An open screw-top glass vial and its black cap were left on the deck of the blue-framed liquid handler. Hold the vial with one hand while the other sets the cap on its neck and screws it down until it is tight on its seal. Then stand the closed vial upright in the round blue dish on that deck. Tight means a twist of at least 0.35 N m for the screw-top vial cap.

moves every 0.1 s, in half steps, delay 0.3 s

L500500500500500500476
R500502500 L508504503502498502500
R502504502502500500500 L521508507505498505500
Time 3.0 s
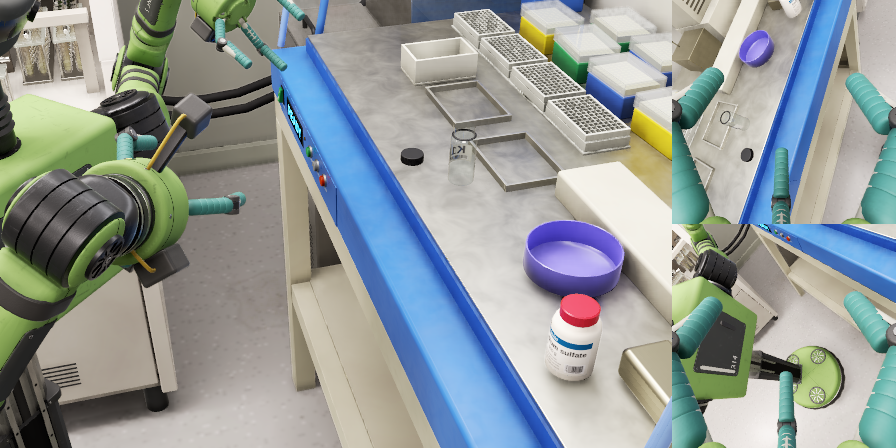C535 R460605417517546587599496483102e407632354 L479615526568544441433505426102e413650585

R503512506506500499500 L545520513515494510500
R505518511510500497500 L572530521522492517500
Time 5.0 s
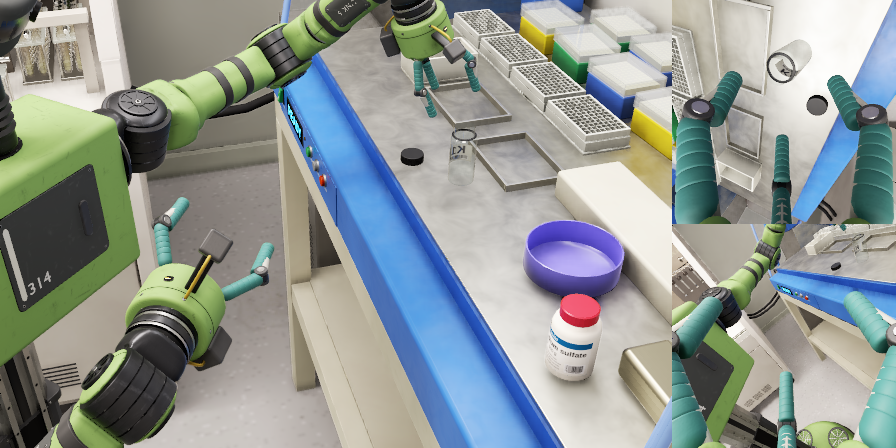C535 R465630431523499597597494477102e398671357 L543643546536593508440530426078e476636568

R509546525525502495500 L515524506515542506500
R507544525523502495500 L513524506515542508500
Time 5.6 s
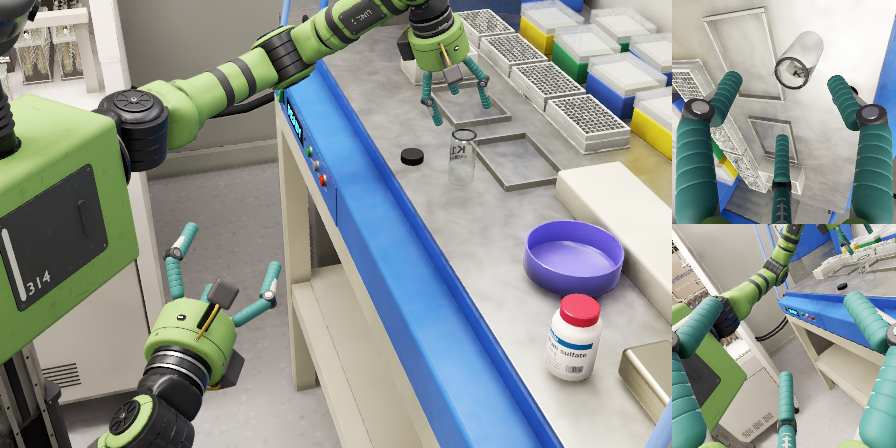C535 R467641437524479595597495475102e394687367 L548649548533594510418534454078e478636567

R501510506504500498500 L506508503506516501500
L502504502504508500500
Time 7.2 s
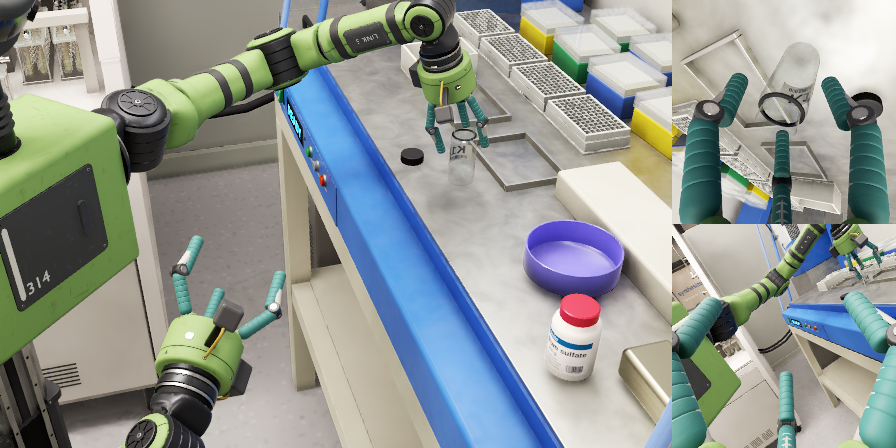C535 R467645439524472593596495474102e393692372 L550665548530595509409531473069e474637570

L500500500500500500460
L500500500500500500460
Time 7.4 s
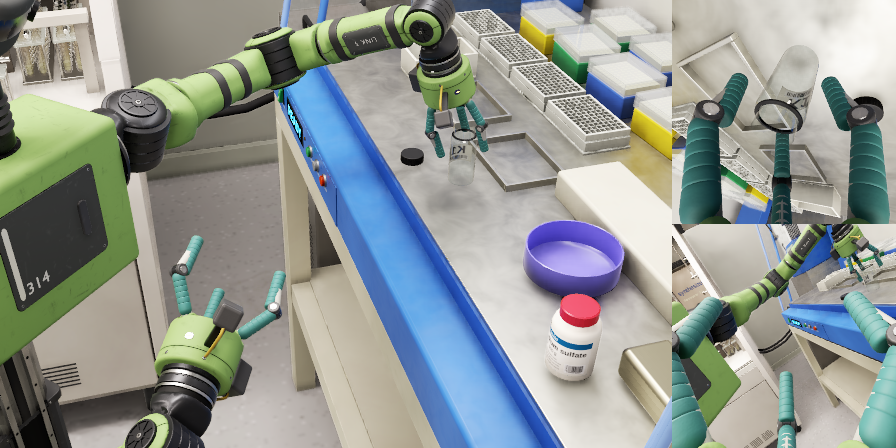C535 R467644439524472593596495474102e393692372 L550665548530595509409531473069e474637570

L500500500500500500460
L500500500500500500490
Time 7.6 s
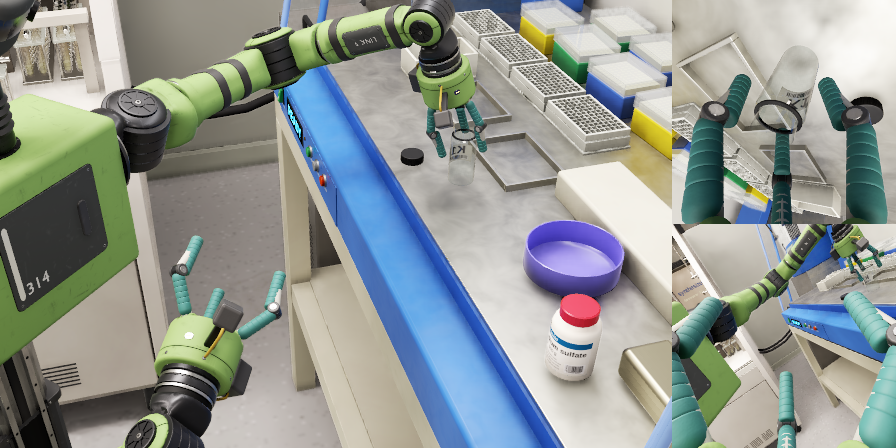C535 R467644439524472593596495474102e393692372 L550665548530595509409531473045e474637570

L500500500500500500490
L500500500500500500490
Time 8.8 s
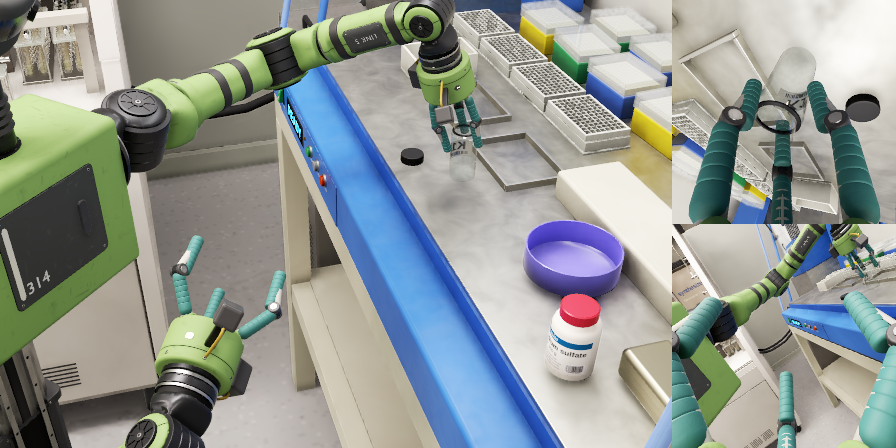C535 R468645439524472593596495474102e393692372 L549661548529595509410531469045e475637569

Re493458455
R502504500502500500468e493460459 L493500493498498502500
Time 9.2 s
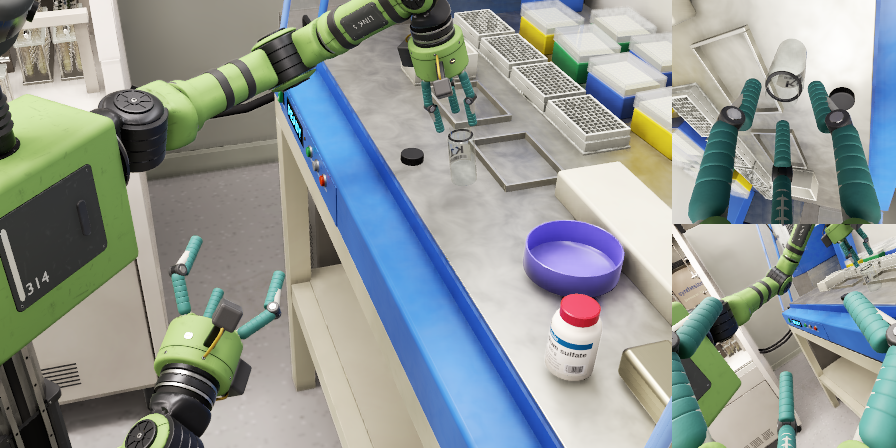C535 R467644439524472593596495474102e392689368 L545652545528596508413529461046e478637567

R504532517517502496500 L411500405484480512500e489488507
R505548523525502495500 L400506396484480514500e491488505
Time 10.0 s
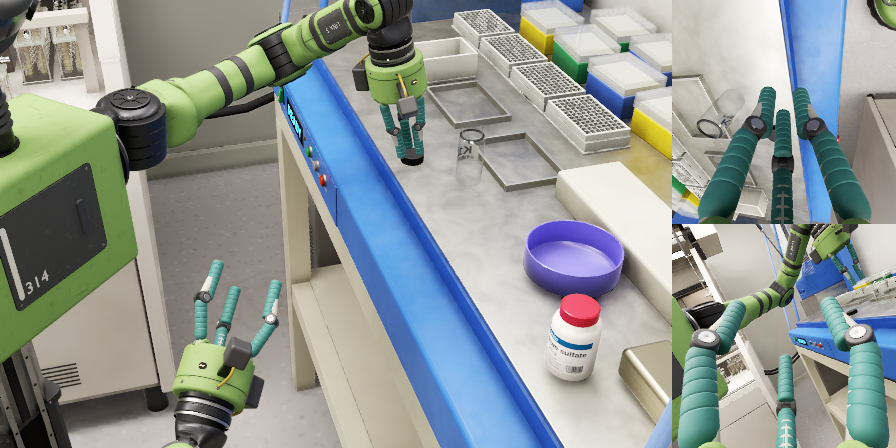C535 R469656445523452585596496472070e390699380 L524653522518598499418514444001e476635568

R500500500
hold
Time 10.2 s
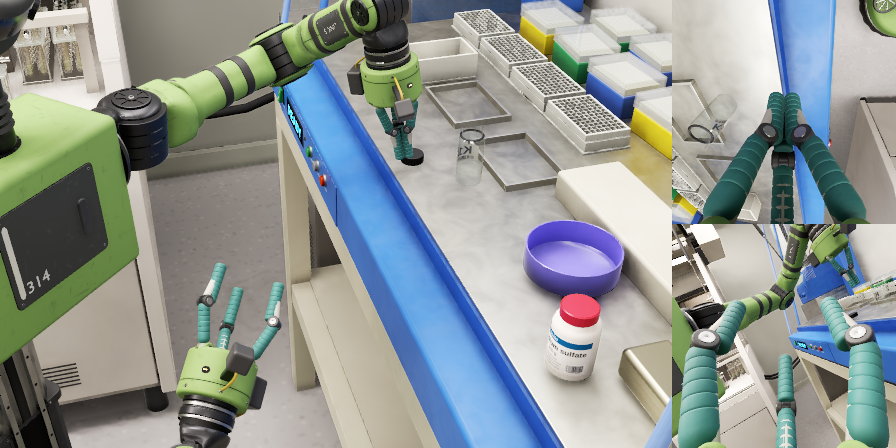C535 R469656445523452584596496471070e390699380 L523654521517599498418513444002e476635568

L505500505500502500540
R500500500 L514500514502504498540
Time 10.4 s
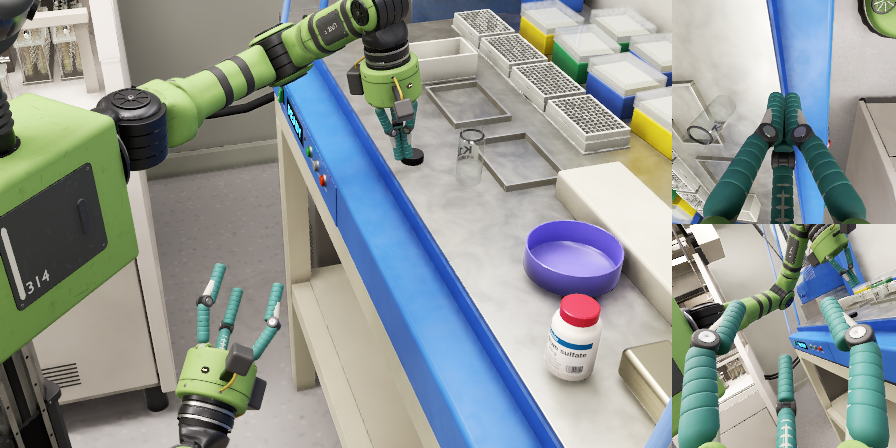C535 R469656445524452584596496471070e390699380 L523654521516599498418512444002e477635568

L533498530506508497540
L558498553509516495540
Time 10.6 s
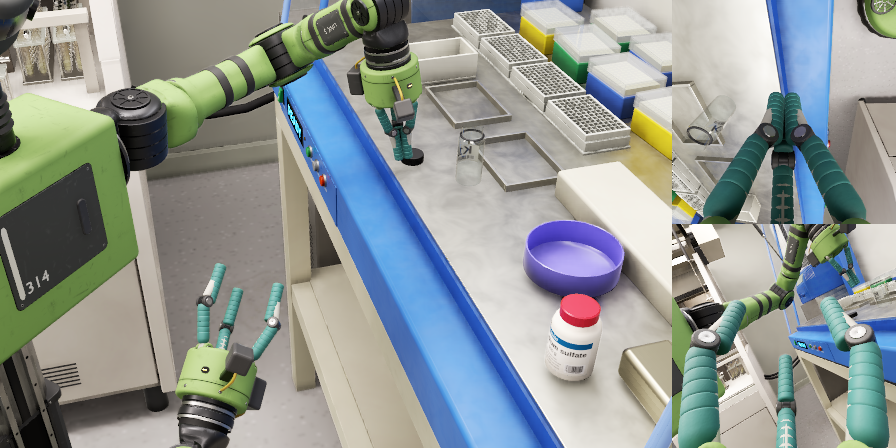C535 R469656445524452585596496471070e390699380 L523654521516599498418512444006e477635568

L580496572513522493522
L595496586515528492500
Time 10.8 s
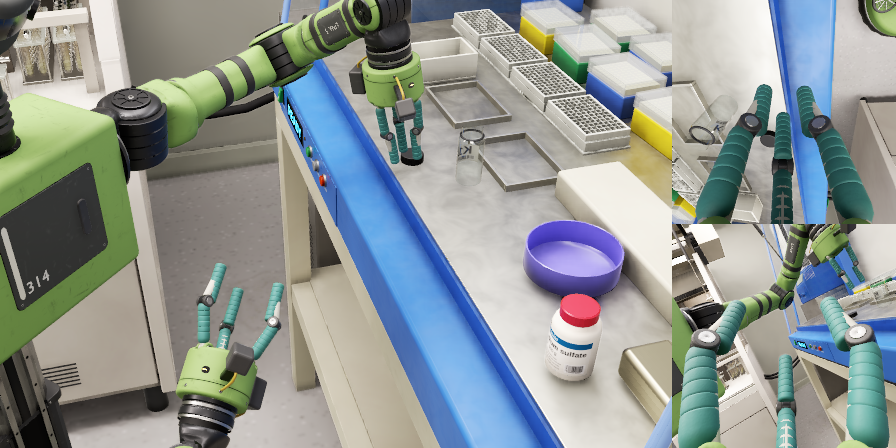C535 R469656445524452585596496471070e390699380 L525654523517599498417513446046e477635568

L600496588517528490500
L600496588517528490500
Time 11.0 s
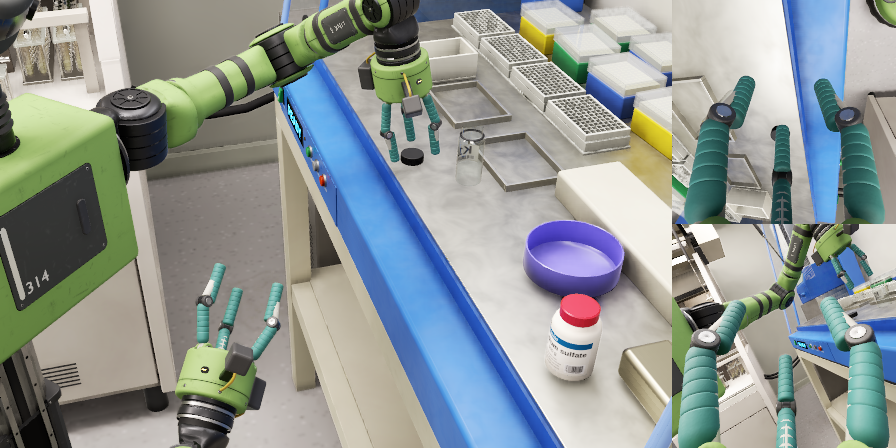C535 R469656445524452585596496471070e390699380 L531653528518598500414516451069e477635568

L591496581515526490500
L571496565513522491500
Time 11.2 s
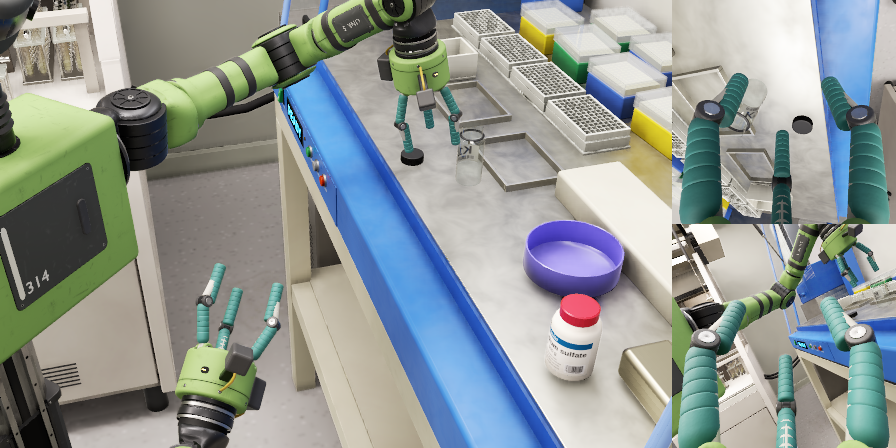C535 R469656445524452585596496471070e390699380 L539653535521598503411520459068e479635566

L549498544509514493500
L525498523
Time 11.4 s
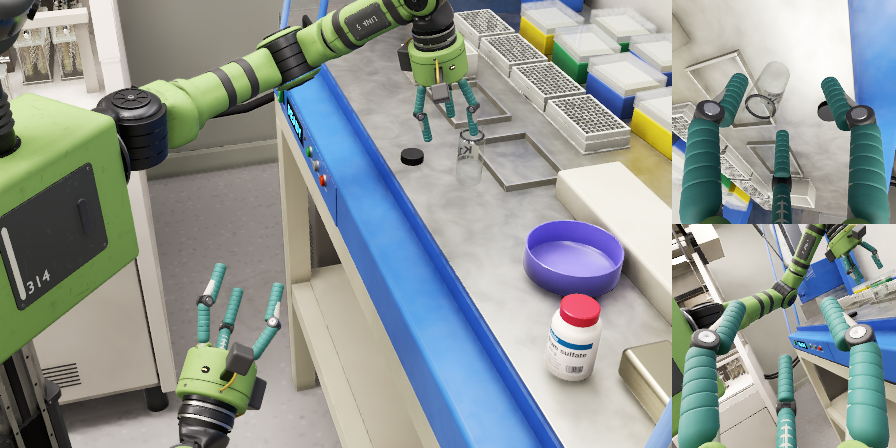C535 R469656445524452585596496471070e390699380 L547653542523597505409523467068e481635564

hold
hold
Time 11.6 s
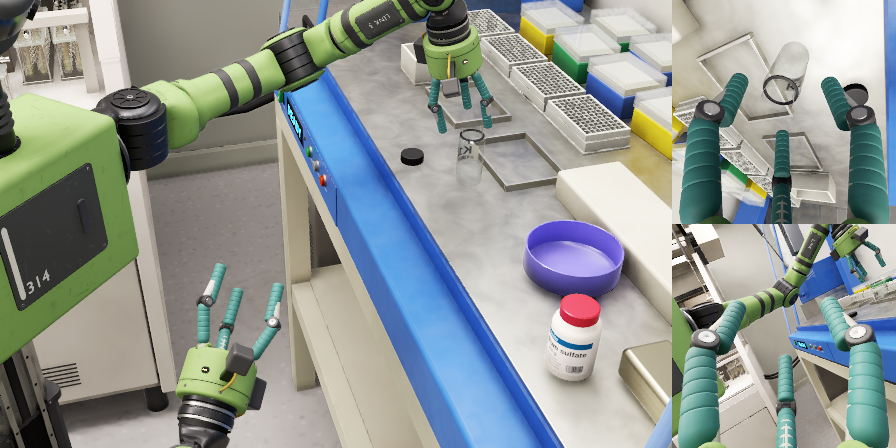C535 R469656445524452585596496471070e390699380 L552653547525597507407526472068e482635563

hold
L502514500500500502500
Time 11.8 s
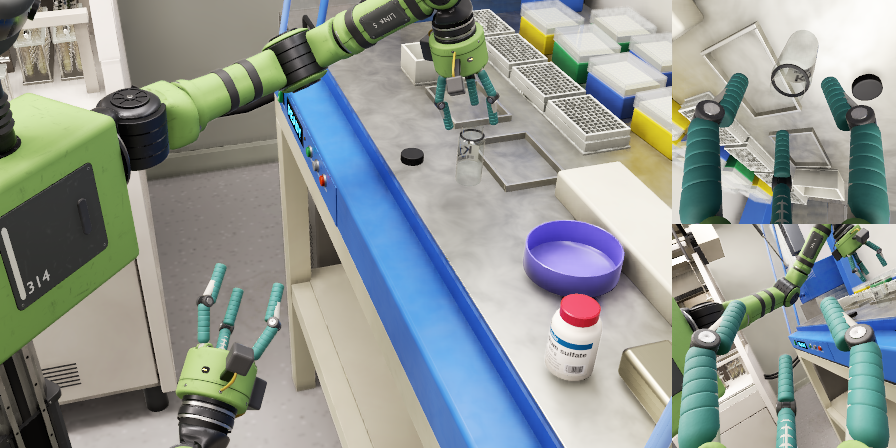C535 R469656445524452585596496471070e390699380 L553653548526596507407527473068e482635562

L502530502499500506500
L502550502
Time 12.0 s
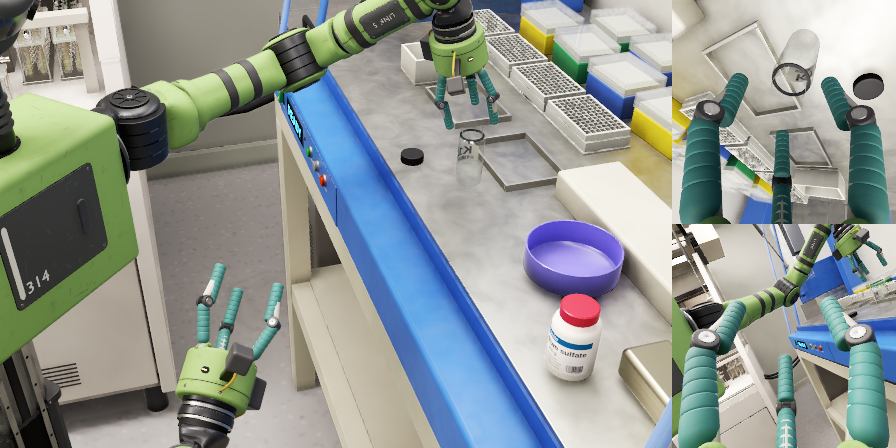C535 R469656445524452585596496471070e390699380 L553652548526596508408527473068e482635562

L502560500
L502558500498500502500
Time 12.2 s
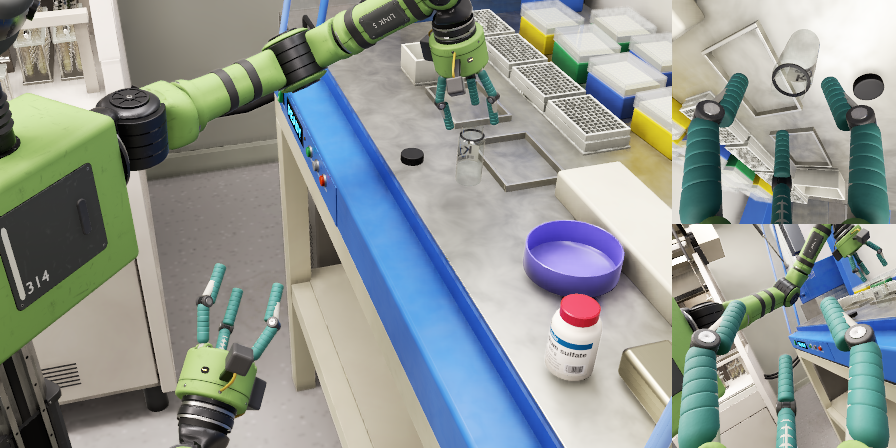C535 R469656445524452585596496471070e390699380 L553654548525596507407526473068e482635562

L500550500
L500532500
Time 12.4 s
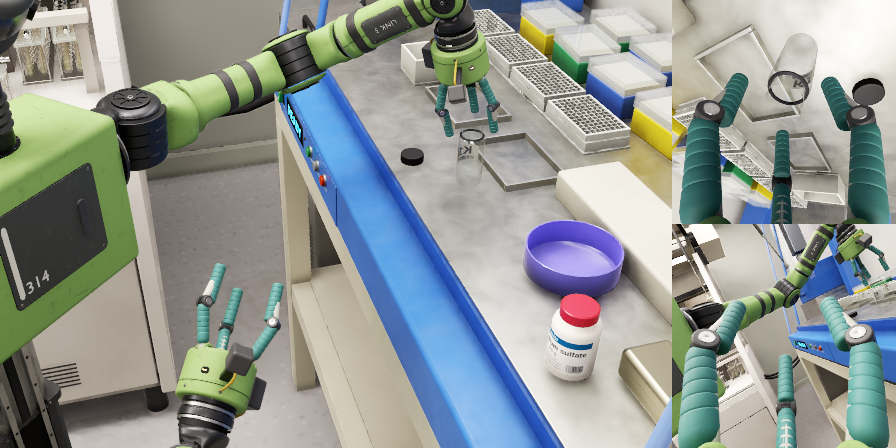C535 R469656445524452585596496471070e390699380 L553659548524597507407525473068e481636563

hold
hold
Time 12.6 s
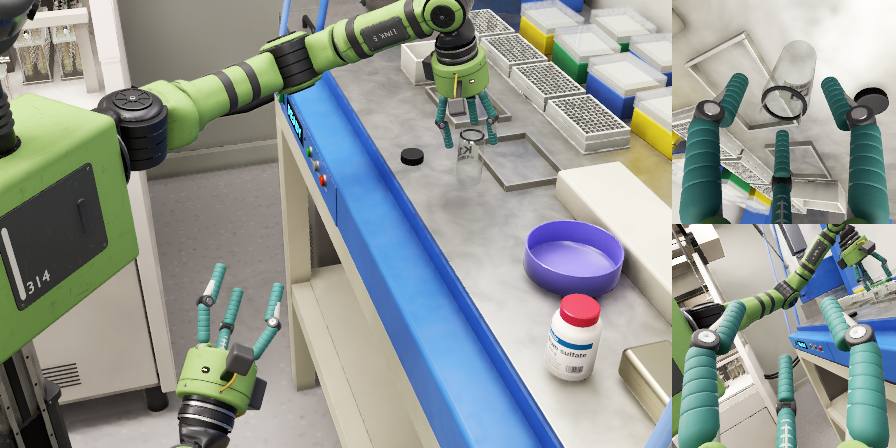C535 R469656445524452585596496471070e390699380 L554663548523597507407524473068e480637565

L500500500500500500460
L500500500500500500460
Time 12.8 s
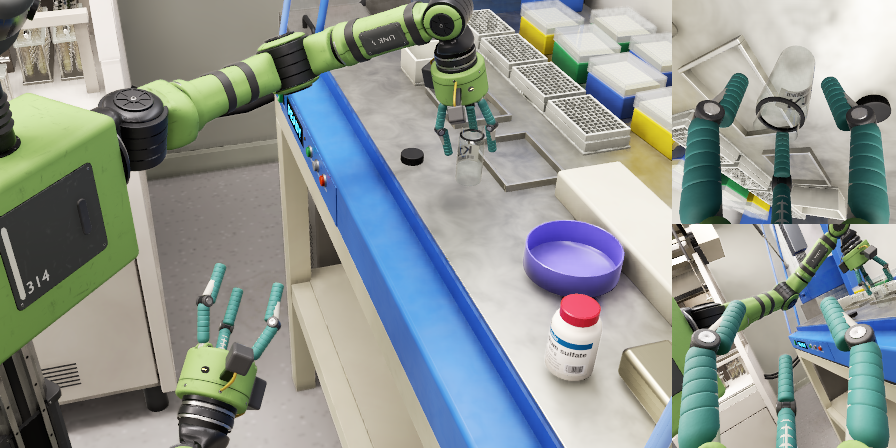C535 R469656445524452585596496471070e390699380 L554666548523597506407524473068e479637565

L500498500500500500460
L500500500500500500460
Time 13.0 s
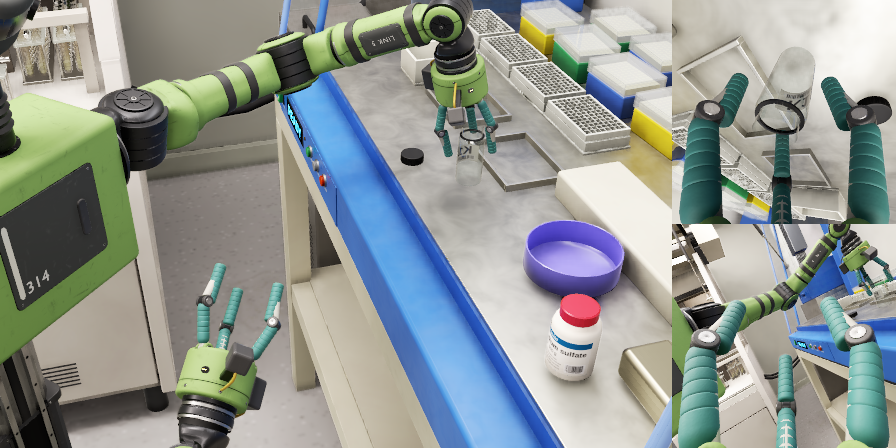C535 R469656445524452585596496471070e390699380 L554666548523597506407524473068e479637565

L500500500500500500460
L500500500500500500490
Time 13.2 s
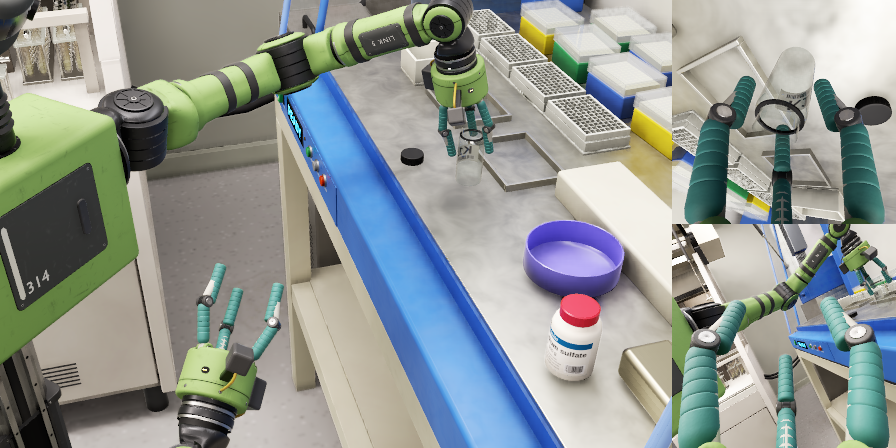C535 R469656445524452585596496471070e390699380 L554666548523597506407524473044e479637565

L500500500500500500490
L500500500500500500490
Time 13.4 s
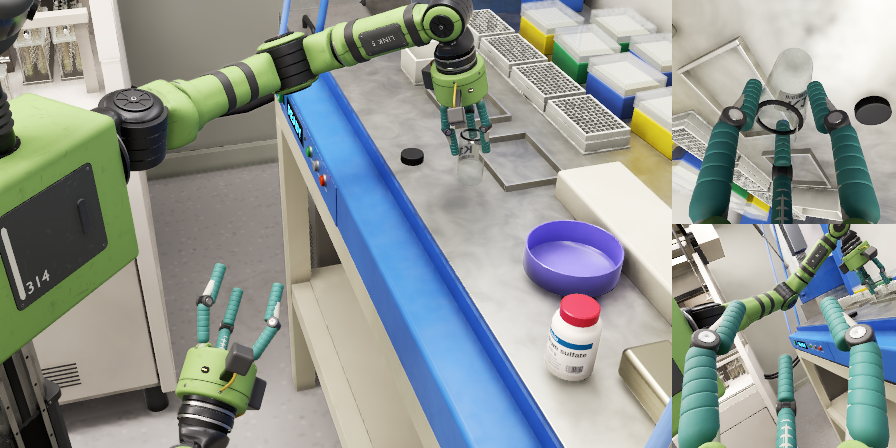C535 R469656445524452585596496471070e390699380 L554666548523597506407524473044e479637565

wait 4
L498484500500498500500
L496466498498494500500
L487438490496486500500
L472422479494478501500
L449428456489474505500e507482491
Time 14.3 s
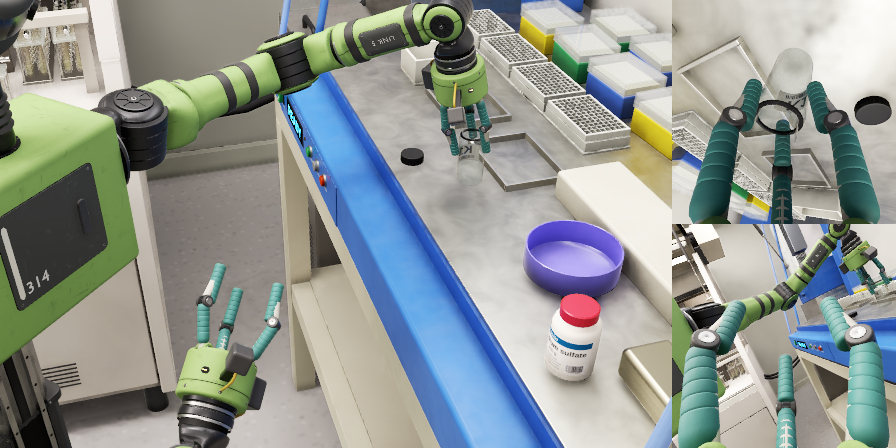C535 R469656445524452585596496471070e390699380 L553665548523597507407524473044e480637565

L429450433487474509500e494478503
L413480415484478512500e484482514
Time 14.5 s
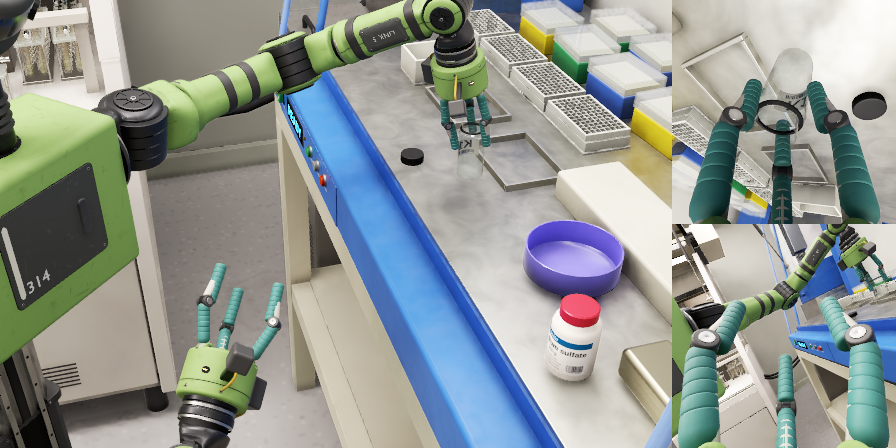C535 R469656445524452585596496471070e390699380 L553660547523597506408524468044e481636564

L412500413486480514500e482488516
Re501496488 L433508436489486511500e486494513
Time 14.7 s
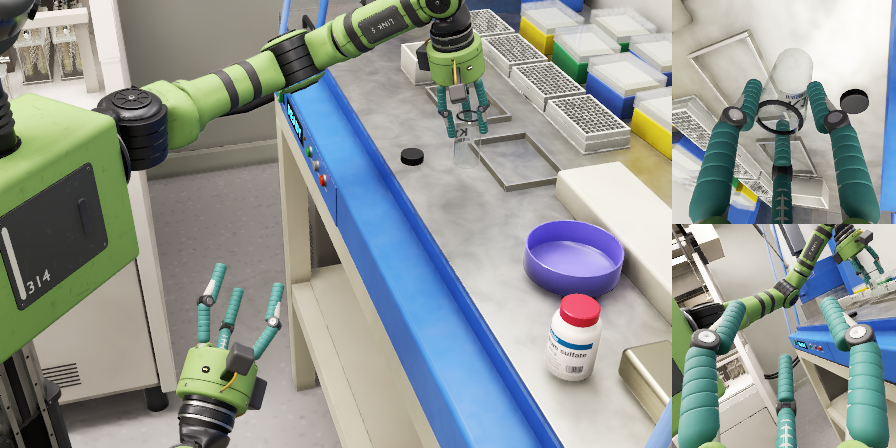C535 R469656445524452585596496471070e390699380 L549653544522597505411522461044e481635564

Re503486478 L462506465493492507500
R502502500500500500511e503482474 L480504482495496505500
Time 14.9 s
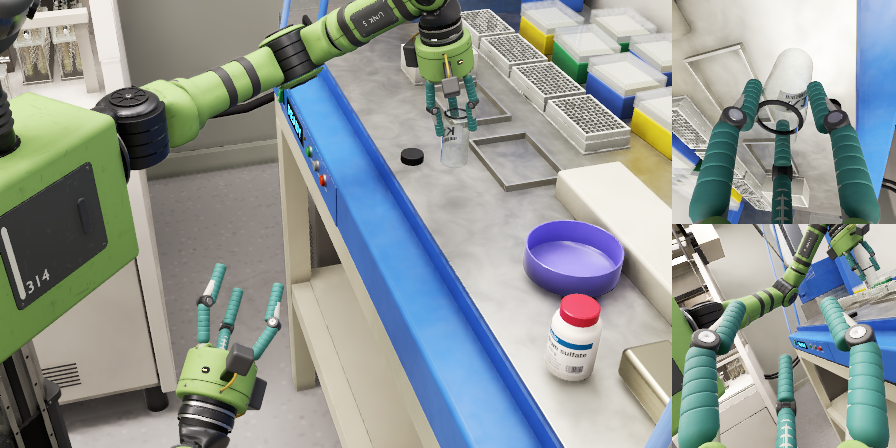C535 R469656445524452585596496471070e390699380 L541652537519598502413518454044e480633565

R502506504504500498500e501490488 L464506464493494507500
R503514506508500499500e499506510 L437510434489488511500
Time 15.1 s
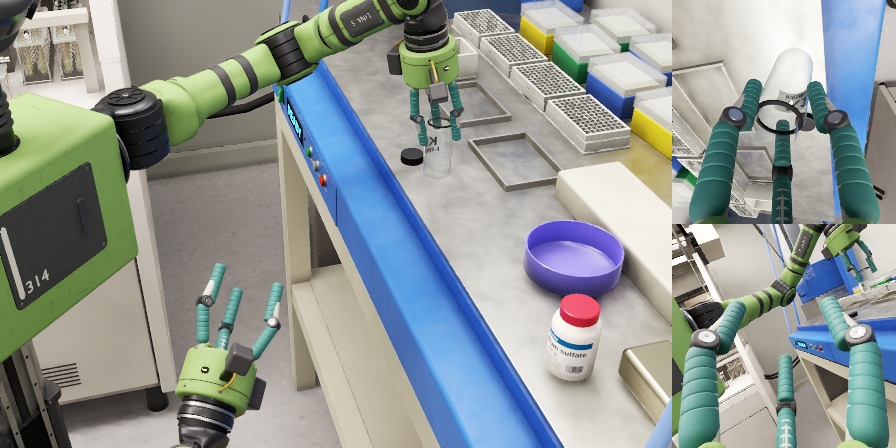C535 R469656445524452585596496471070e390699379 L536652531516599500414514450044e479633566

R502528514515502496500e498526536 L414512411486482513500
R504540521521502494500 L405510404484480514500
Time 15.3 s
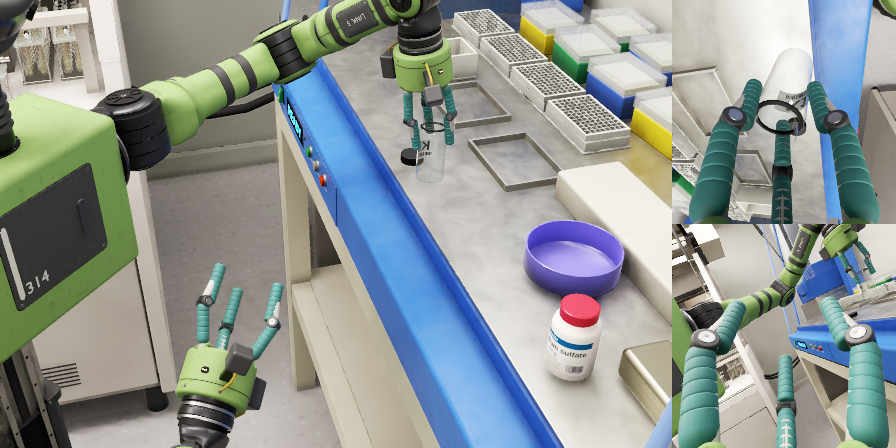C535 R469656445523452585596496471079e390697377 L534652530514599499415512449044e478633566

R507554525527502493500 L403510402482480514500
R511560529531502494500 L405512402482480514500
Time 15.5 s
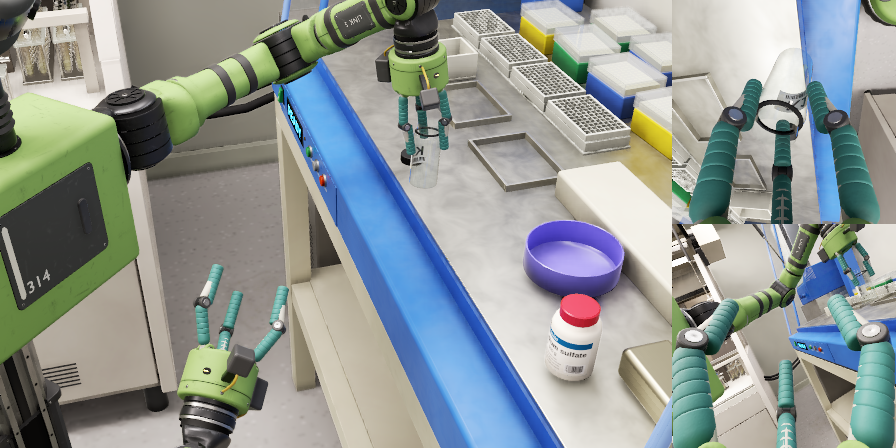C535 R470657446523450583596497471081e390698379 L529653524512599497416508446044e478633567

R512564532533502494500 L405512402482480516500
R510566533533504492500 L405512402482480516500
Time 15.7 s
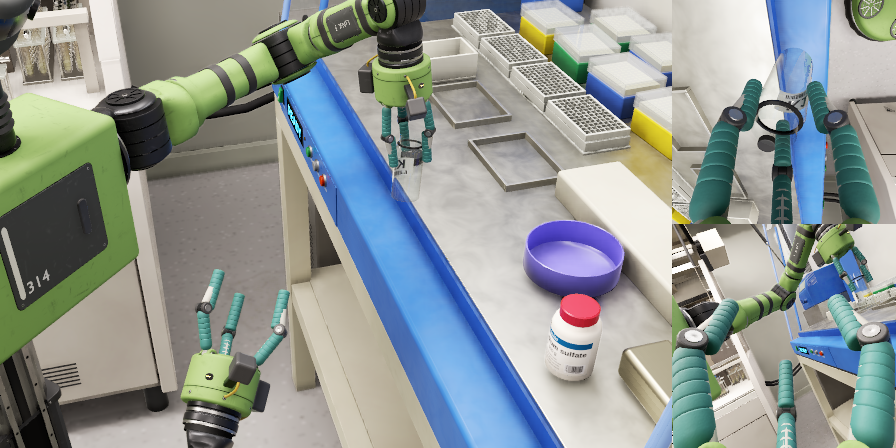C535 R470661447523444580595496470081e390702385 L521654516509599493420503441044e478633567

R510566533533504492500 L403512402482482516500
R510566531533504492500 L403512400482482514500
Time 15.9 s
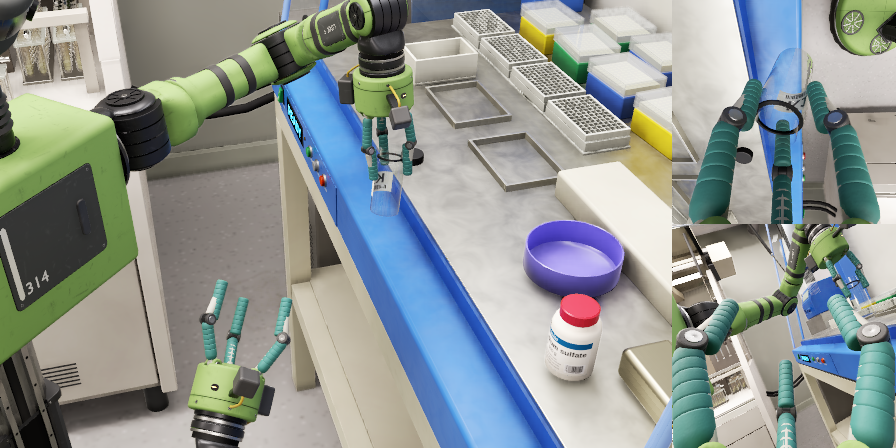C535 R471666449522437574595498469081e390706393 L513655508506599489423497436044e479633566

R510562533533502494500 L403512400482480514500
R512554534531502494500 L405512400482480516500
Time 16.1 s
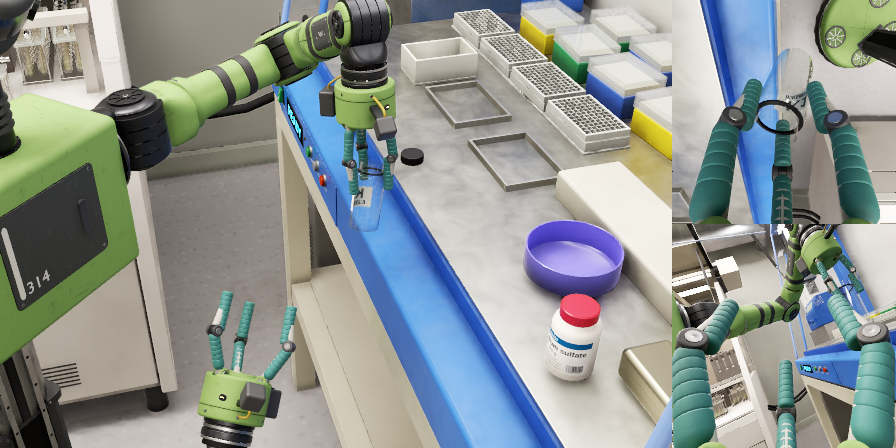C535 R472671452521429568595498468081e392708401 L506656500502599484427491432044e480633565

R512528538527502495500 L407510404484478516500e530492463
R514500538519502496500 L414510411486474518500
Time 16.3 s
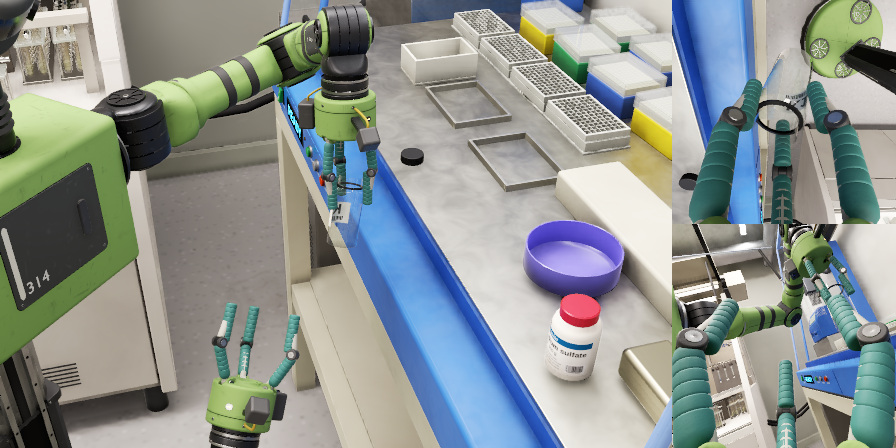C535 R473677455520423560594499467081e394709409 L498657492500598480431485429044e482633563

R512472536510500497500 L436506432492470519500
R510458531e513494510 L457504455496468520500
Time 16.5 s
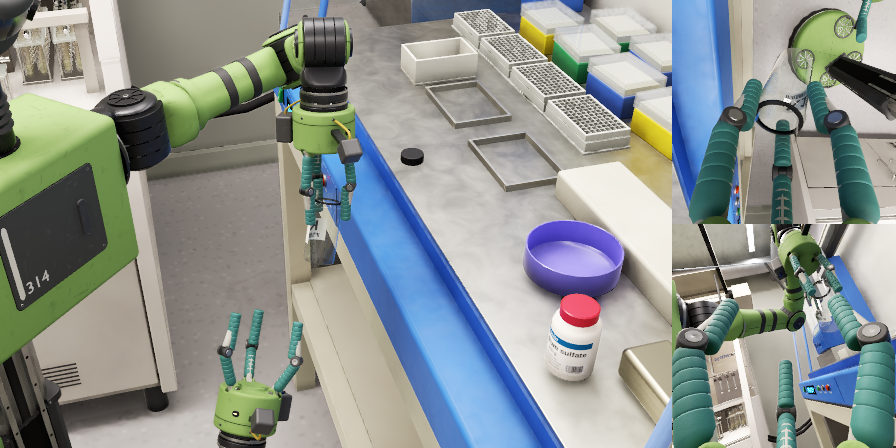C535 R474682458519417552594501467081e398709416 L490658484497597475436479426044e484633560

R511452529e511494493 L480500478500472516500
R511452527500500500500e509494491 L493500491501480512500
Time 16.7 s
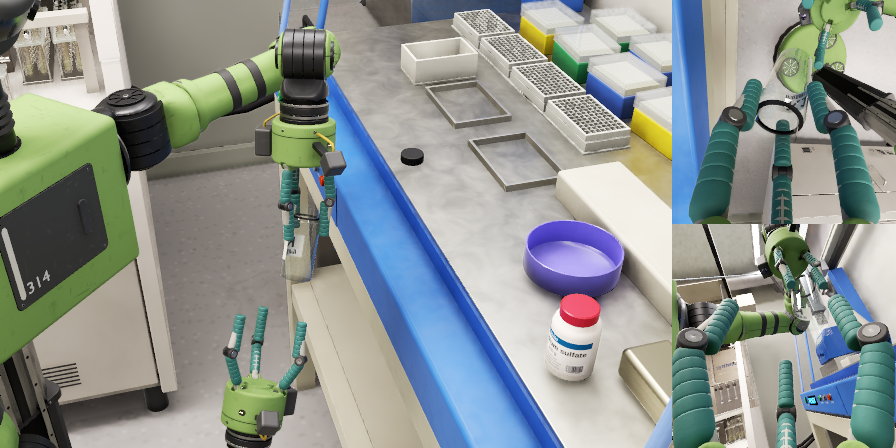C535 R475681461518414548594501466081e400708419 L483659477495596472443474422044e487632556

R509460523 L498500498501488506500
R508468517500500500460 L500498500
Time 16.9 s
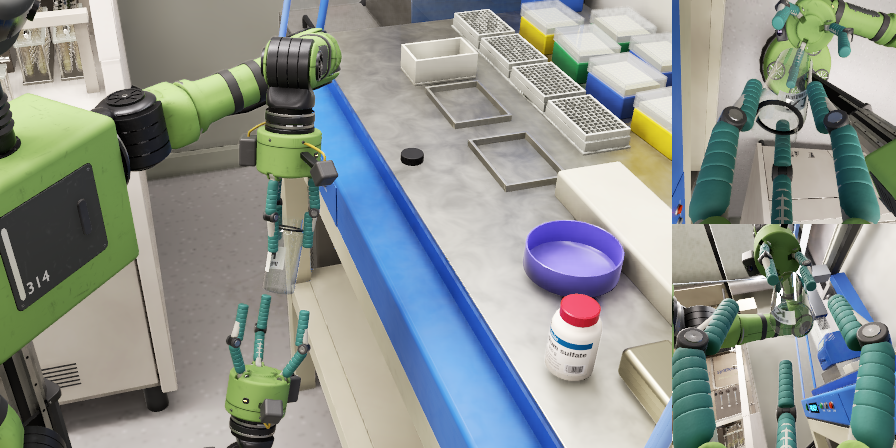C535 R476678463518413547594501466081e401708419 L480659473492595470452470418044e488632555

R505478511500500500460 L500496502
R503486506500500500460e505498495 L502492502
